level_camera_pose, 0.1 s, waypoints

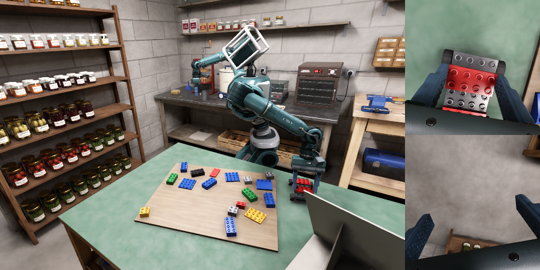R -55 379 1633, 0 100 0, -13 0 -99, 110. L 370 541 656, -8 96 -25, -95 0 30, 63. Base. Camera 597, -2 41 91, 100 5 0
R486595658500600500487500401110 L593635414492596475405500530063 B500500500

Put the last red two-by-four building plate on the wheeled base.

L593636414492596475405500530053
